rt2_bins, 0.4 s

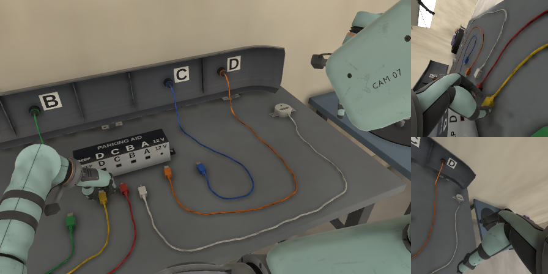R 448 -151 253, -1 0 -100, 84 -54 0, 81, tips 13 -10 103, 18 89 104, 3 90 105. L 521 394 26, 30 6 -95, -21 98 0, 13, tips 12 -22 104, 13 -57 106, 5 -37 63. Camera -77 255 619, 78 -16 -60, -21 -98 -2

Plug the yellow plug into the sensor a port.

0 128 128 128 128 128 128 0 128 128 128 128 128 128 128 128 128 128 128 122 128 128 128 255 128 124 128 129 133 128 128 128 128
